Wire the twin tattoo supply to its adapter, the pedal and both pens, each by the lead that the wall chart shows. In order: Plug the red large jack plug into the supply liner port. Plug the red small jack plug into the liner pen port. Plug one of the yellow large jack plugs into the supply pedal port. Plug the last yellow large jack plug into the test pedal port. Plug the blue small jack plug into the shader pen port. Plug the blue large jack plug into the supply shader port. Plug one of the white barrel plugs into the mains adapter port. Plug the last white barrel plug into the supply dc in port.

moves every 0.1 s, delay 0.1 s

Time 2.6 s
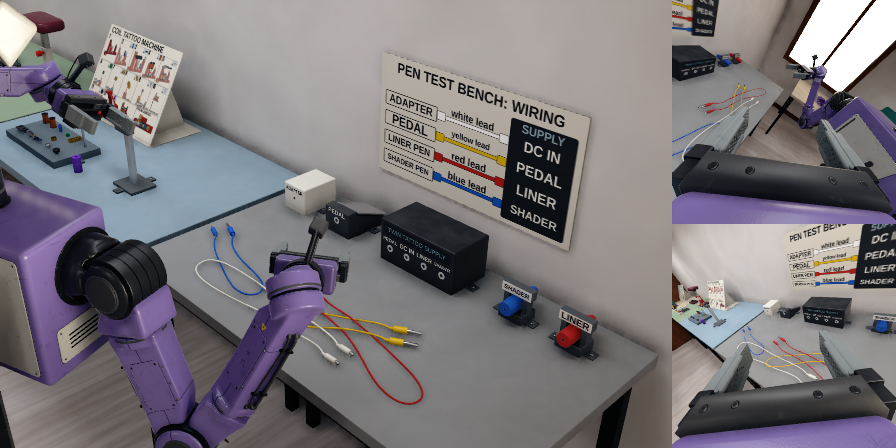C529 R490679549511525596599507487094e439736498 L388657631577523441450466421094e274633621

hold
B504500497
B514500489
B527499476
B541499464
R504502504 B553498455
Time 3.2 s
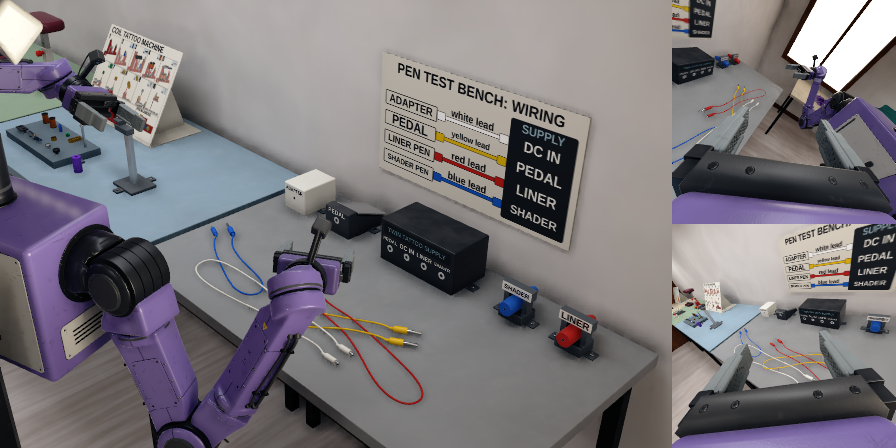C529 R495679549517525595598506481094e442736502 L398657636574523437445466423094e284633634

R503502502 L504502503 B562497449
R502501500 L503501501 B567496442
B569496442
B567497445
B562497449
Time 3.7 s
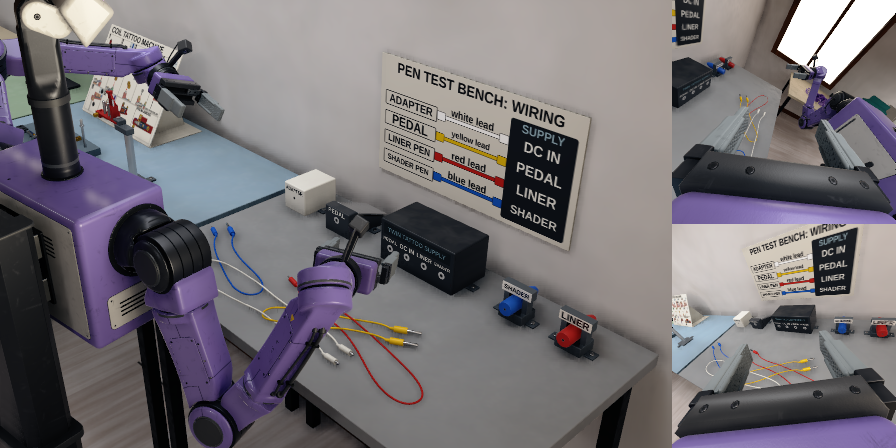C529 R516679550534526590593507463094e454736513 L438657654561523424432466435094e324633672

B553498455
B543498464
R498499498 B529499476
L496498498 B515500488
R497498499
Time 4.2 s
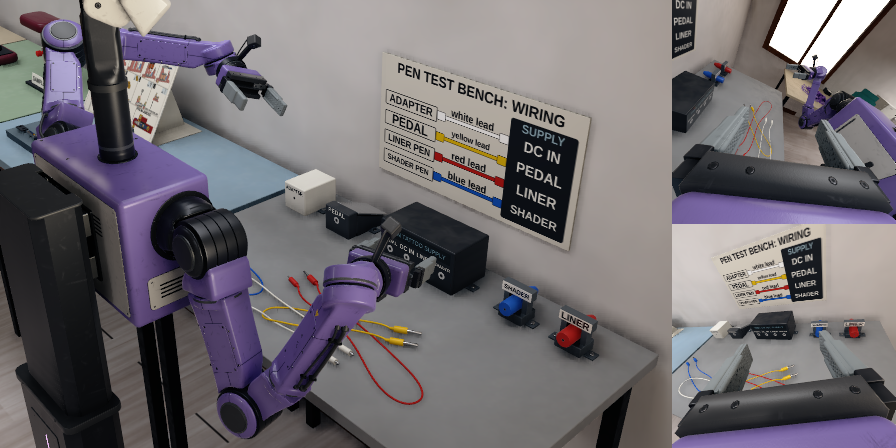C529 R529680548544526586588507453094e462736518 L462657661552523418425465443094e351633691

R496498499
hold
hold
hold
R501499500 L501499500
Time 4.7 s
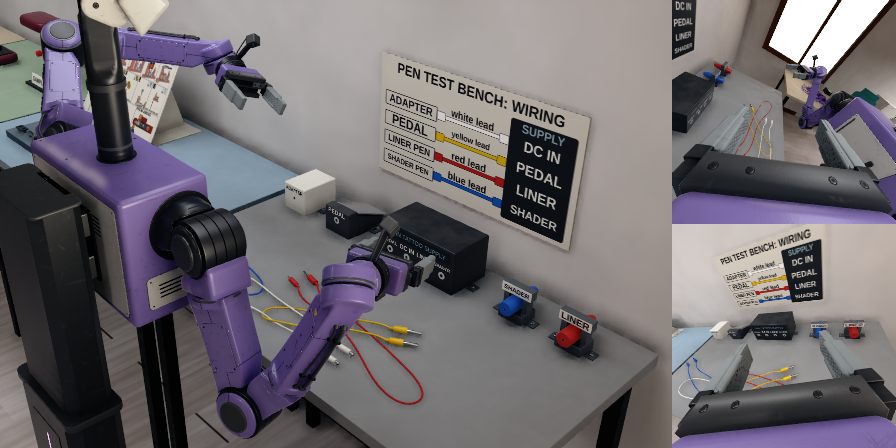C529 R528679548544526586588507453094e462736518 L461657661552523418425466443094e350633691

R499492499e500492500 L499492499e500492500
R499483499e500483500 L498483499e500483500
R500475500e500475500 L500475500e500475500
R500472500e499471500 L500472500e500471500
R500475500e499474500 L501475500e500474500
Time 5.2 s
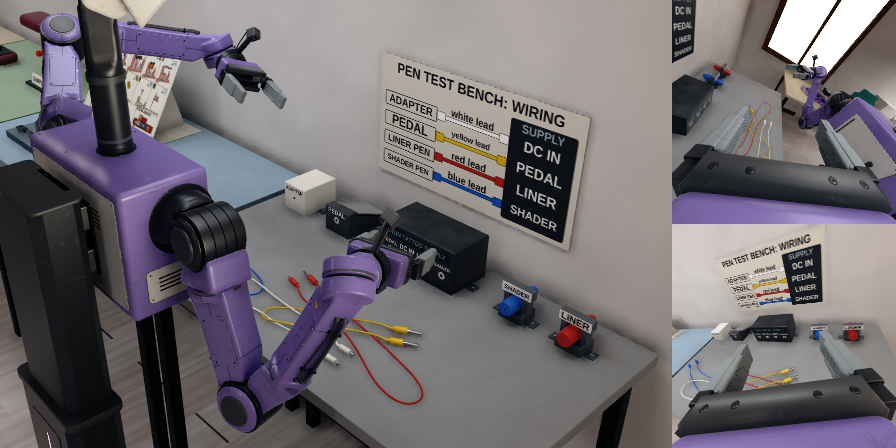C529 R528673548544525586588507453094e463731518 L461651661552523418425466443094e350628691

R500483501e499482501 L499483500
hold
hold
L500499501
R500499500
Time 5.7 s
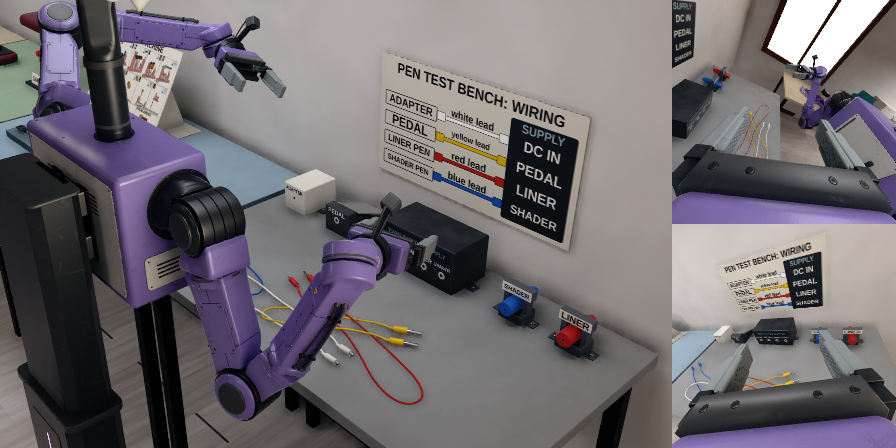C529 R528669548544525586588507453094e462726518 L461647661552523418425466443094e350623691

hold
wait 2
Re508501511
Re515502522
Re521501531
Re522500534
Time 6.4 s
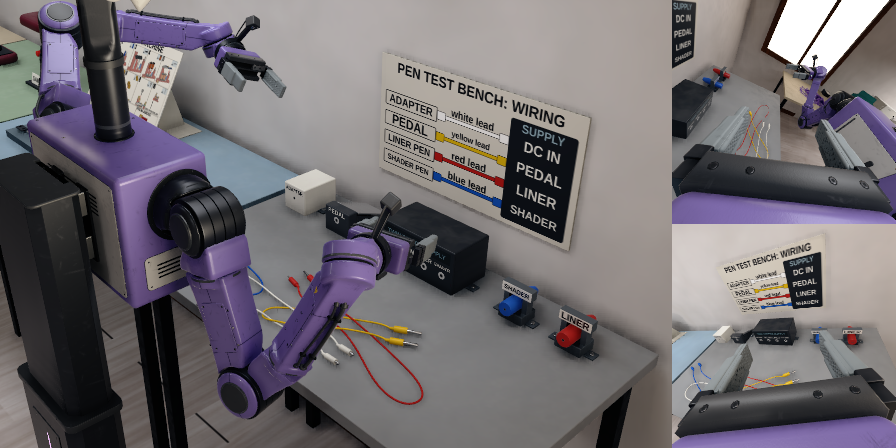C529 R528669548544525586588507453094e465727523 L461647661552523418425466443094e350623691

R503500497502501501500 L499500504502500501500
R509500490506503501500 L496502509504500503500
R518501478513506502500 L491504517509500506500
R527502465522509503500 L486506526515500509500
R533503457531511502500 L482509535521500513500
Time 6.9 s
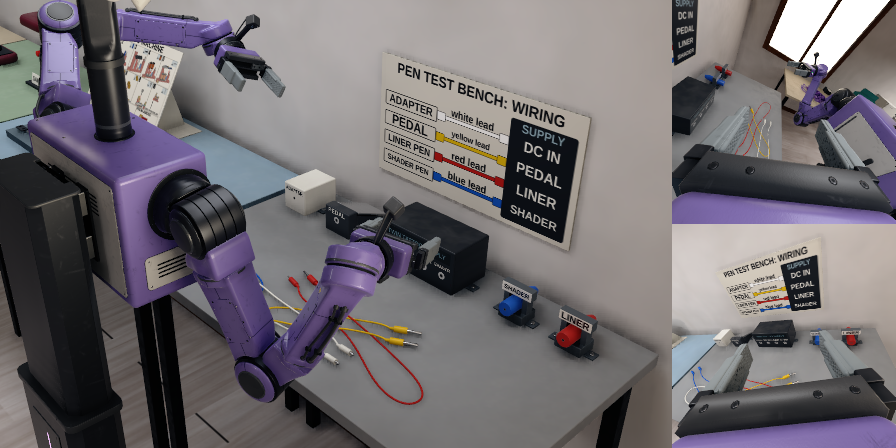C529 R530669545547520586586511451094e470726532 L459648664551529419426466441094e350622690

R536504453537512500500 L479511542527500516500
R534503456541513498500 L478512545529500518500
R531502460542513495500 L477511546528500518500
R525501465543514493500 L479509541524500516500
R521500470543514491500 L483507534519500513500
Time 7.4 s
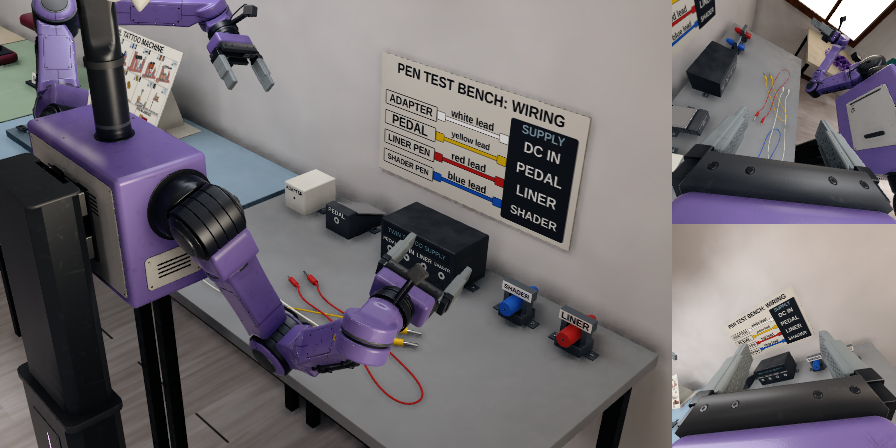C529 R543670529559480578579534449094e477722552 L452652678542562433432473432094e350613684

R516499474543515490500e525458571 L488505524513500509500
R513499478542516490500e525449569 L493503515
R509501481542516490500e523441567
R506502484542517490500e518436562
R502505488542517491500
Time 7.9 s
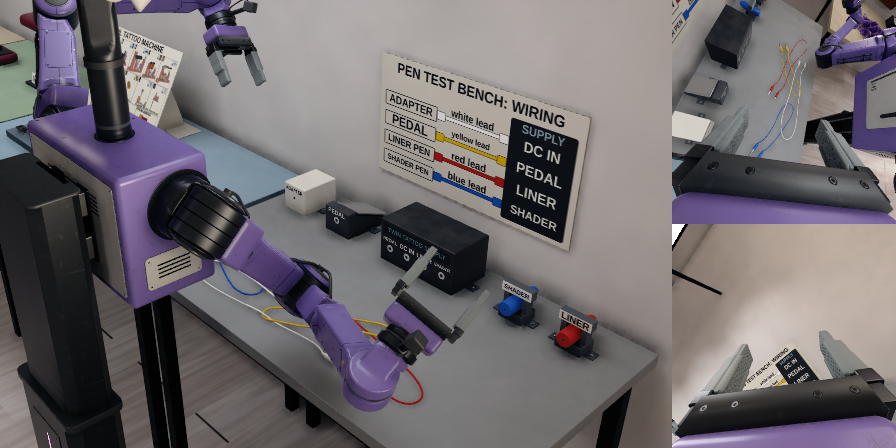C529 R548670519565438543576550457094e485705577 L448653686536574443435476428094e352610682

R500507491542517493500
R497510495543517494500e507418547
R496512499543516496500e511405538
R494515504543515497500e514392527
R493517509544514499500e515387511 Le501500500
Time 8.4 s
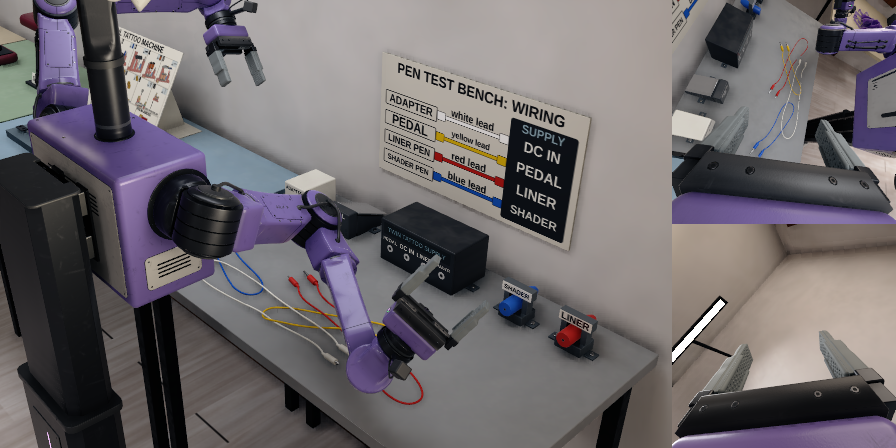C529 R547673516563423490573563472094e489675594 L448653686536574443435476428094e352610682

R491520514544513501500e515386494
R490521519544512502500e510391483
R489523523544511503500
R487525527544510504460
R485527530545509505460
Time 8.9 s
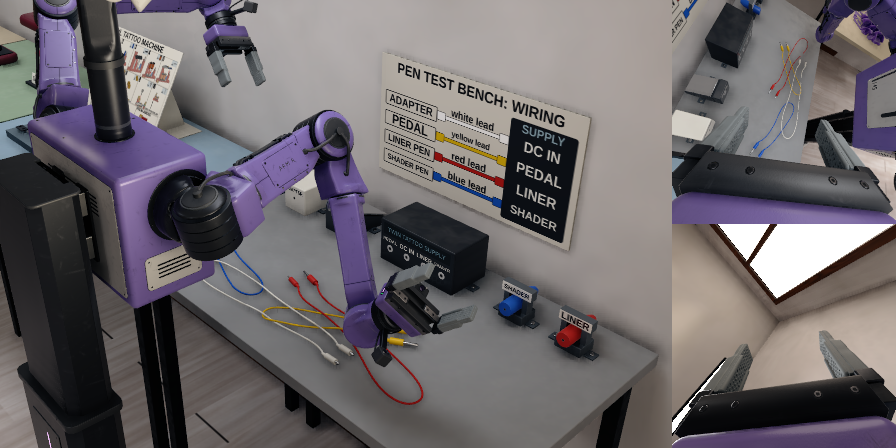C529 R544681522558443442569572498094e492636590 L448653686536574443435476428094e352610682

R483529534545509506460
R481531538545508507466
R479532541545508508500
R477534545544508509500
R475534548544508510500
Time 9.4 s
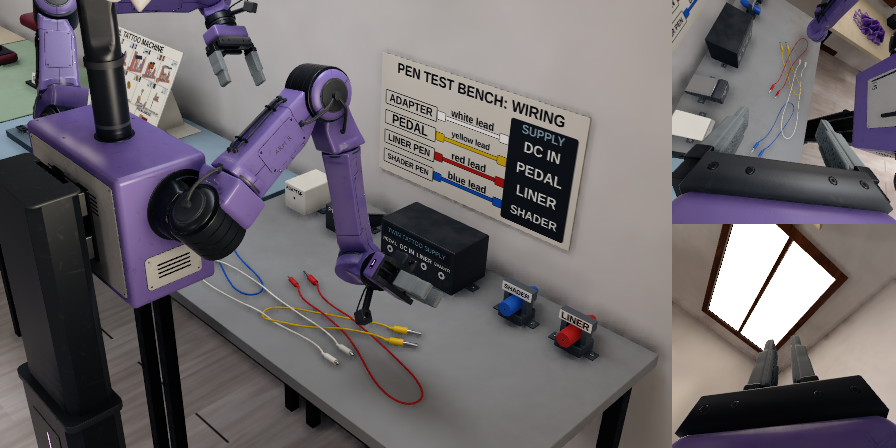C529 R537692535553490416565569532021e491614575 L448653686536574443435476428094e352610682

R473535552544508511500
R470536556544508511500
R468536559544509512500
R465535562544511513500
R463534564543512514500
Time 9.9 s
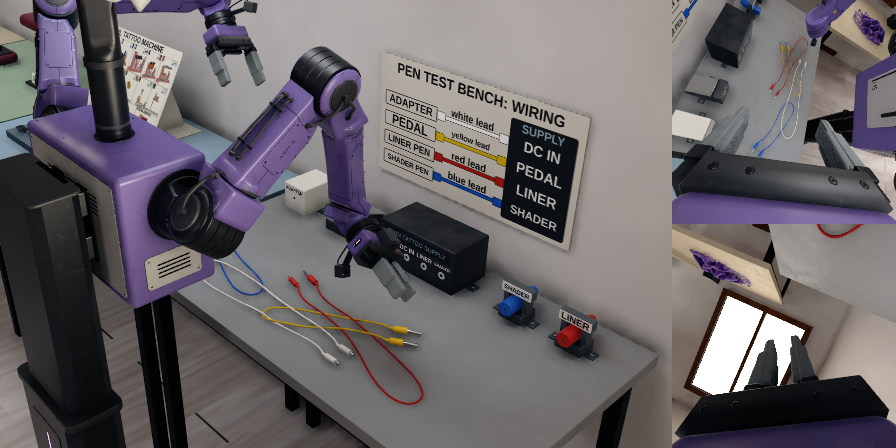C529 R528703552544538418561554558021e495608560 L448653686536574443435476428094e352610682

R462533567543513515500
R461532569542514516500
R460530571541515517500
R460529572541516517500
R461527573540517518500
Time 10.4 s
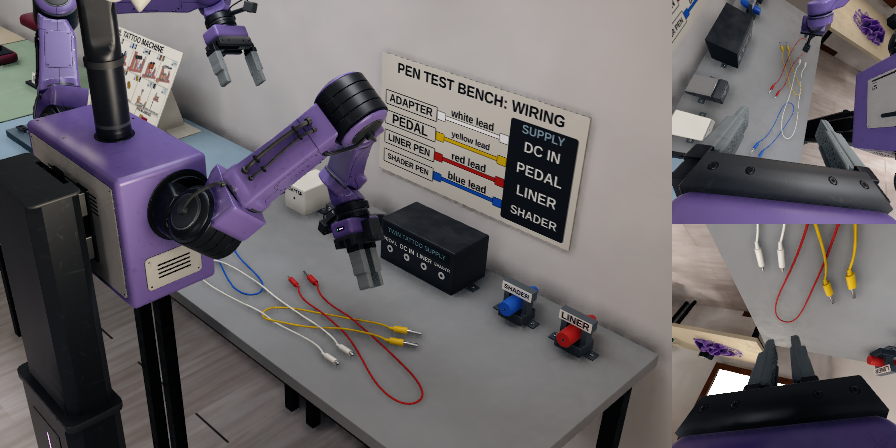C529 R513716580520584450564528572021e507617543 L448653686536574443435476428094e352610682

R463526573540518518500
R465525572539519519500
R467526571539520520500
R469526570538520520500
R472527566538519519500
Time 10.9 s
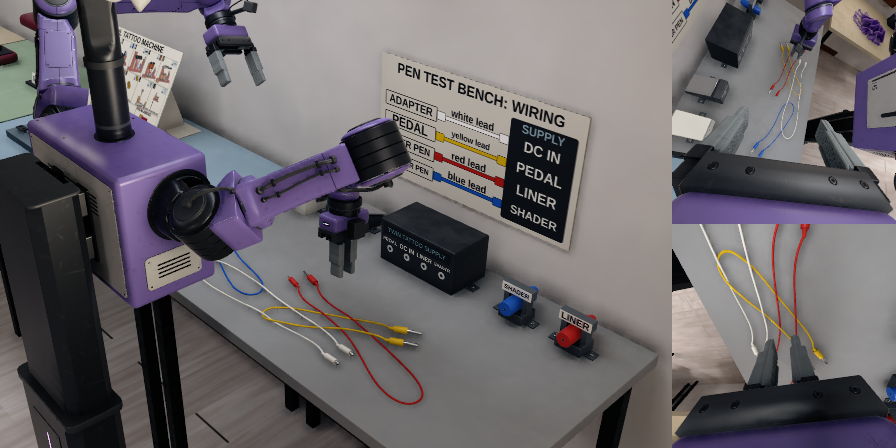C529 R500725607493600494575509565021e516633536 L448653686536574443435476428094e352610682

R474526561537517518500
R478523549533514515500
R482518536527510512500
R487512522519507508500
hold
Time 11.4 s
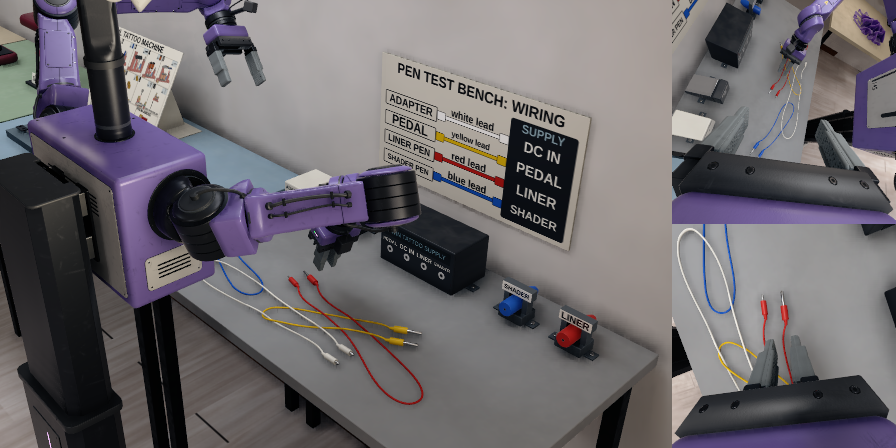C529 R492733627477590537585500553021e520647533 L448653686536574443435476428094e352610682

hold
R498502501502501502500
hold
R499501500
hold
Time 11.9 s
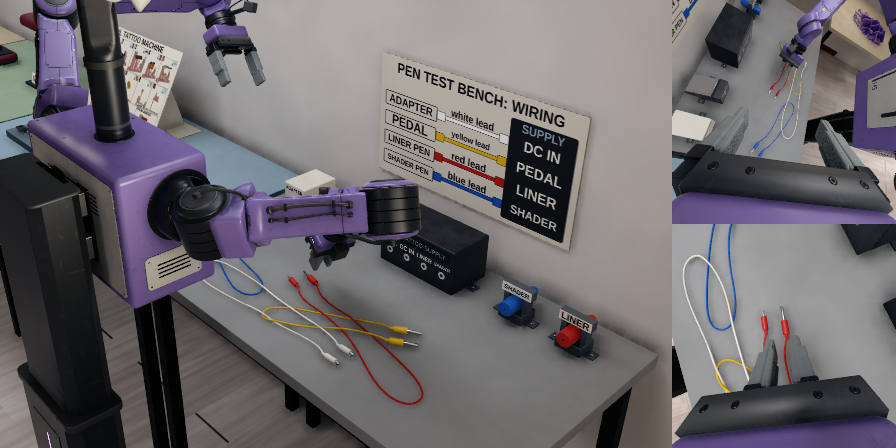C529 R490734629474586544586500550021e520649531 L448653686536574443435476428094e352610682

hold
R499501500
R498506502
R497512506
R495523511
R493532516
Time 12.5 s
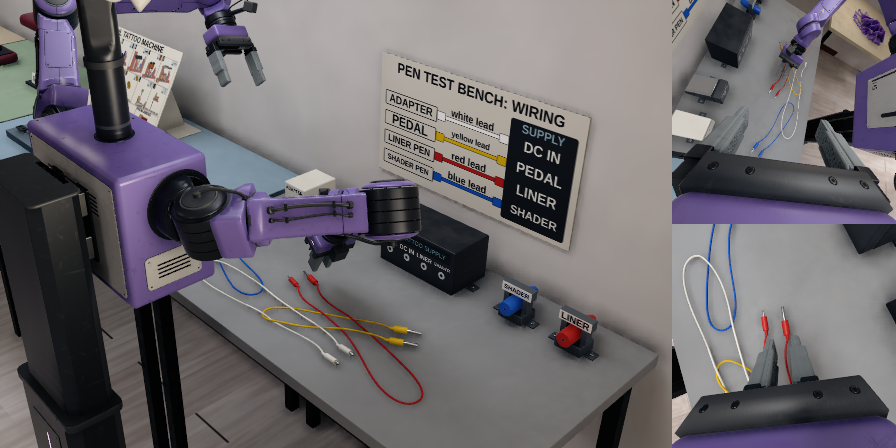C529 R490737629474586544586500550021e520650534 L448653686536574443435476428094e352610682

R491536518
R491535517
R493528514
R495520510
R497512506
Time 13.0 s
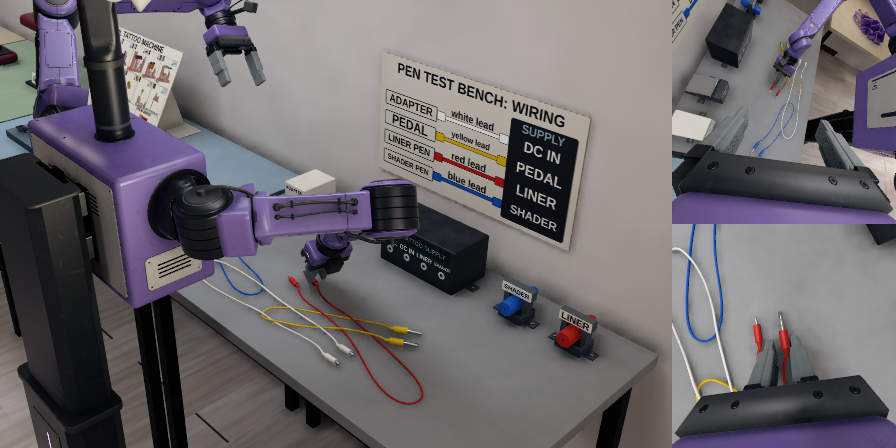C529 R487749635474586543586501551021e520656544 L448653686536574443435476428094e352610682

hold
hold
R500501500500499499479
R500500500
hold
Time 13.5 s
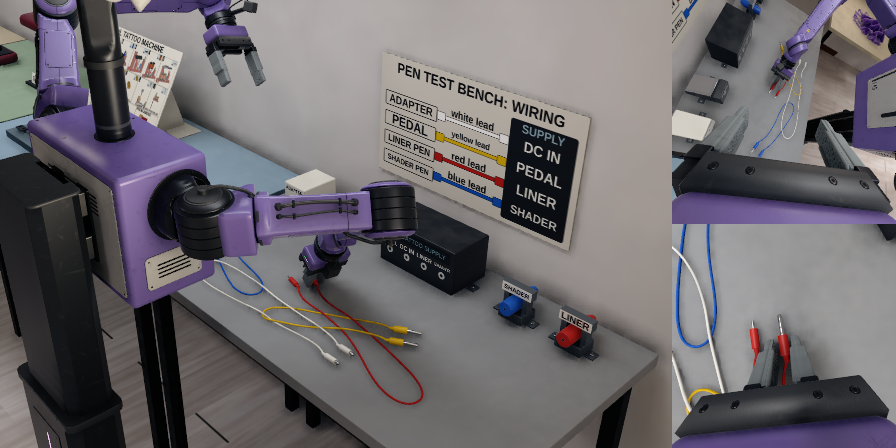C529 R486751637474586544586500551013e520657545 L448653686536574443435476428094e352610682

R499500500500500500500
hold
hold
R500500500
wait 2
R500491500500502500500
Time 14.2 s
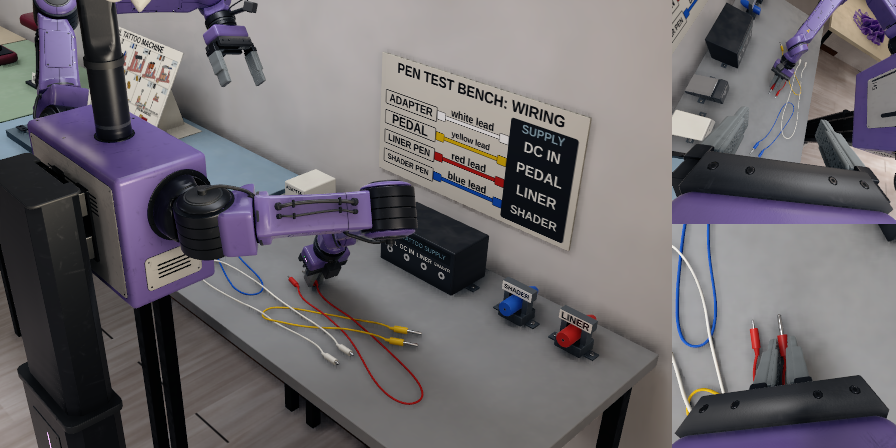C529 R486751637474586544586500551012e520657546 L448653686536574443435476428094e352610682

R502480500500505500500
R508464499500515500500
R516454497500525500500
R531455492500535500500
R545464488500541500500
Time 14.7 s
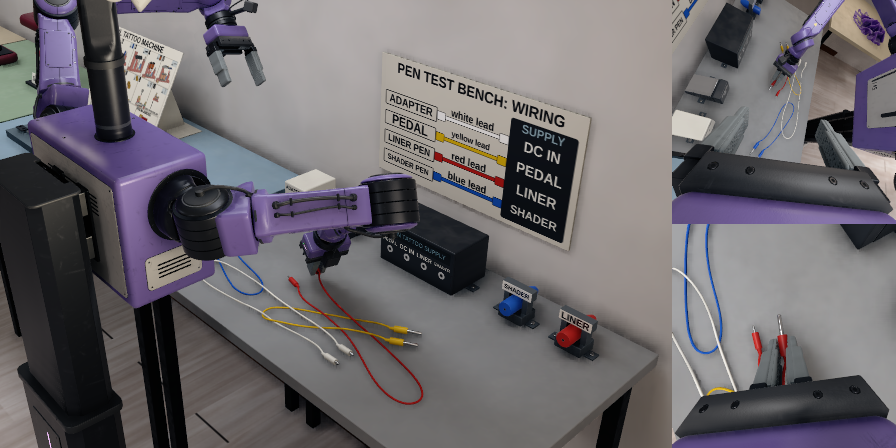C529 R490739636483586548594500533012e520650540 L448653686536574443435476428094e352610682

R556478484500545500500
R561488481500547500500
R564495480500547500500
R565499479500547499500
R567504481500547499500
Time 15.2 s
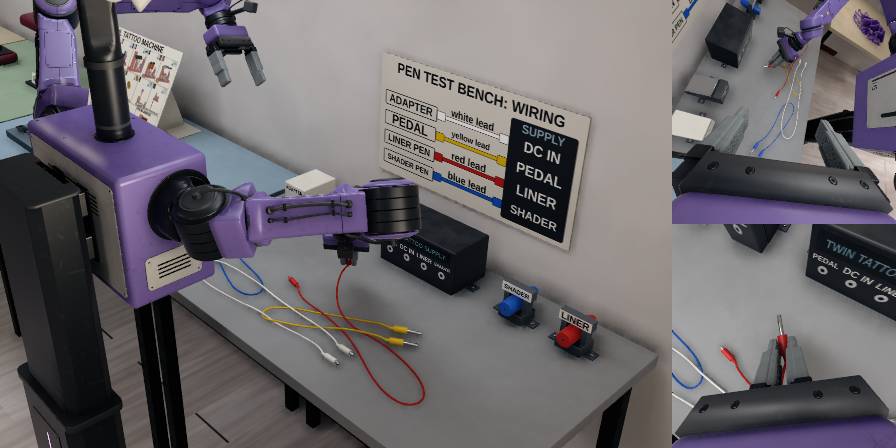C529 R511734630511586549597501476012e519648529 L448653686536574443435476428094e352610682

R567509485500547499500
R564516493500543499500
R557522502500538499500 L500500500
R544524508500526499500
R530522511
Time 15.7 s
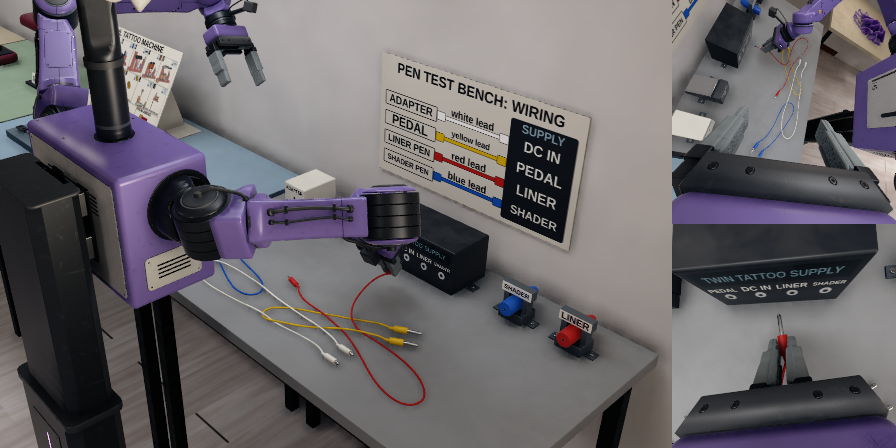C529 R534739627535586537572500431012e520652533 L448653686536574443435476428094e352610682

R517515508500507500500
R508508505
hold
hold
hold
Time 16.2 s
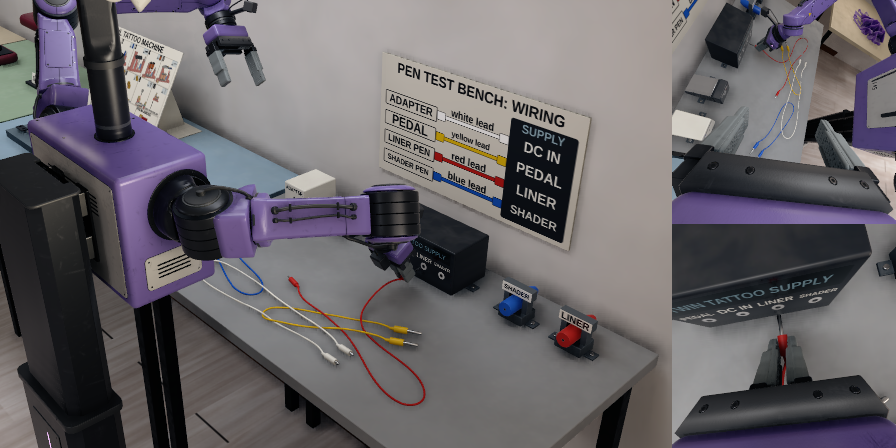C529 R538743629537586534568500427012e520654537 L448653686536574443435476428094e352610682

hold
R501500501
R502500502
R504500503500501500500
R505500504
R505500504
R505499505
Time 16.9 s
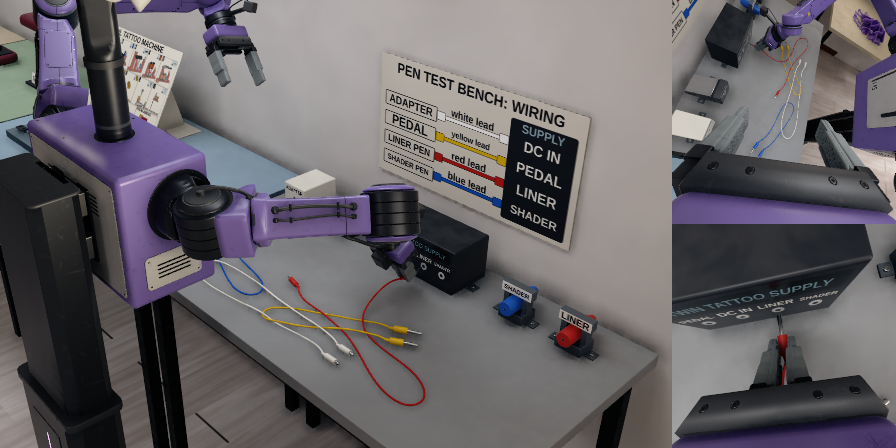C529 R539743630537586534567500426012e520654538 L448653686536574443435476428094e352610682

R505499505
R506499505
R506500505
R506500505
R506500505
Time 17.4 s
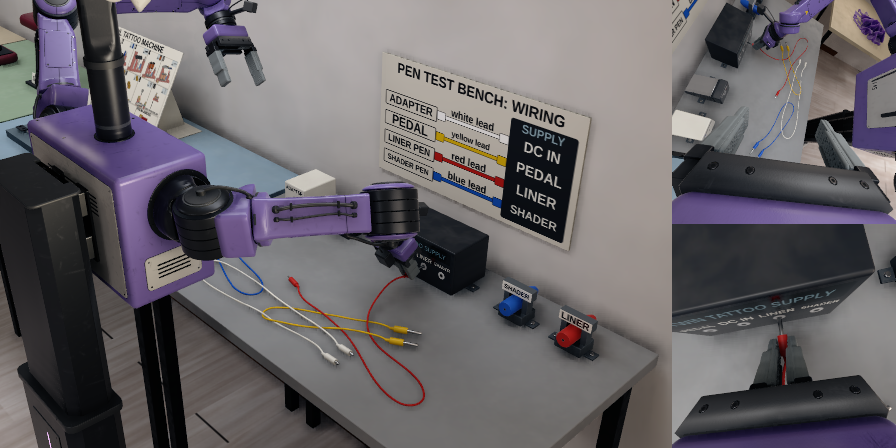C529 R541742632537586534567500426012e520654540 L448653686536574443435476428094e352610682

R506500505
R506500505
R507500506
R508500507
R508500507
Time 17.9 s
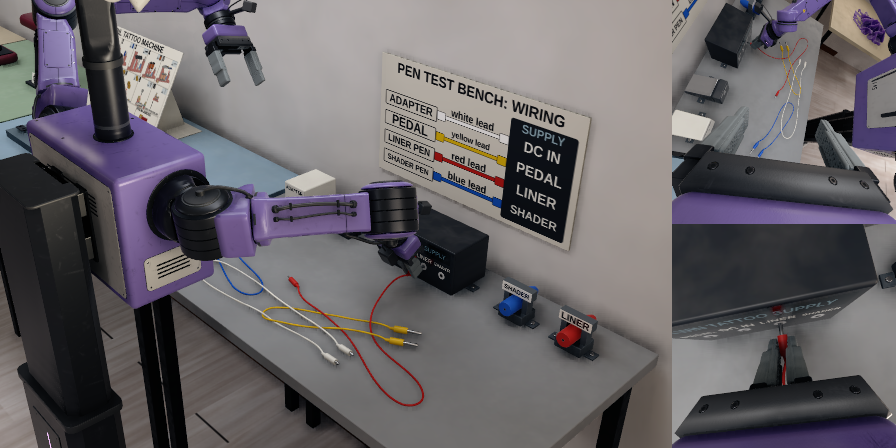C529 R543742634537586534567500426012e520654542 L448653686536574443435476428094e352610682

R507500506
R508500507
R510500508
R511500510
R512500511
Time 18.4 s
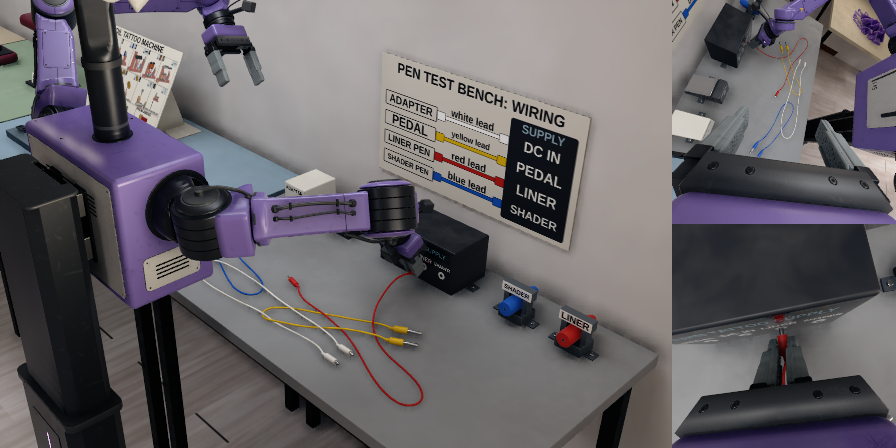C529 R544742634537587533567500426012e520655543 L447653685536574443435477428094e352610682

R511500510
R509500508
hold
hold
hold
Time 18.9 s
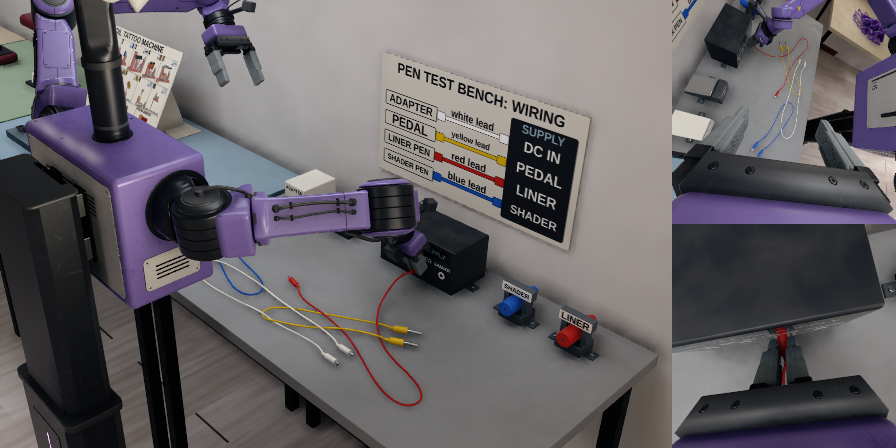C529 R545742636536587533567500426012e520655545 L447653685536574443435477428094e352610682

hold
R503500503
R500500500
R499500499
hold
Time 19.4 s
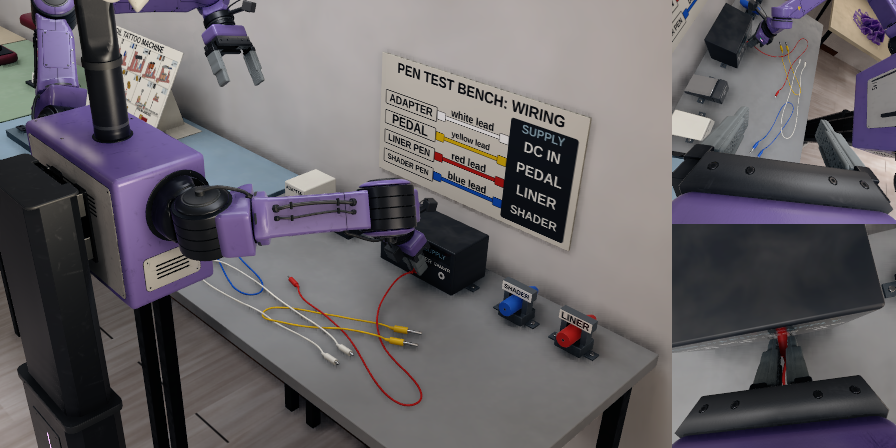C529 R545742636537587533567500426012e520655544 L448653686536574443435476428094e352610682

hold
R499500499
L500500499
hold
R499499499500500500510
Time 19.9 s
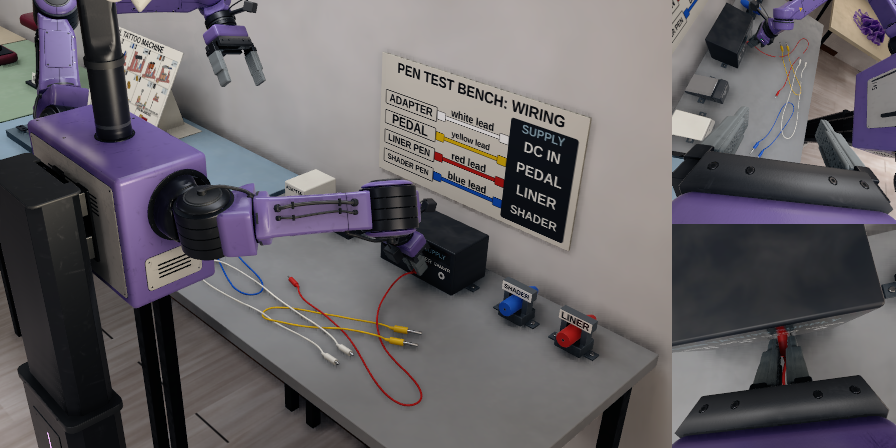C529 R545743636537586534567500426012e520655543 L448653686536574443435476428094e352610682

R499499498500500500508
hold
hold
R500499500
R497494499 L500500501
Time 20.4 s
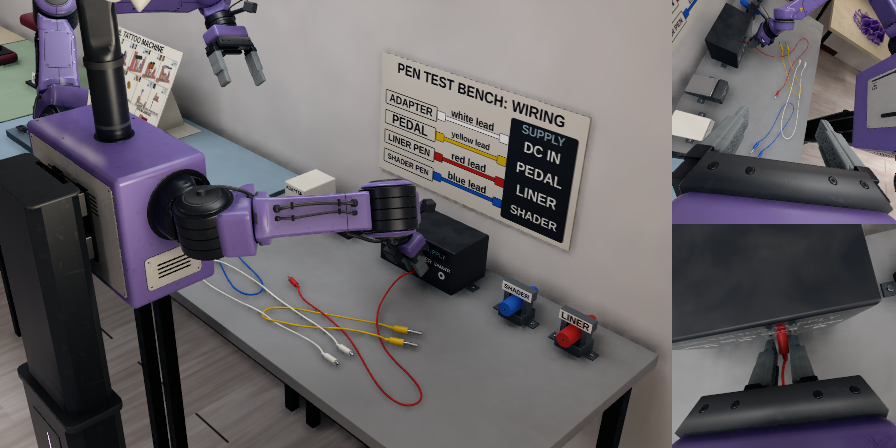C529 R545742635537586534567500426020e520655543 L448653686536574443435476428094e352610682

R492487496500499500500
R480478492500491500500
R466473488500482500500
R452476488501472500500
R441483490501465500500
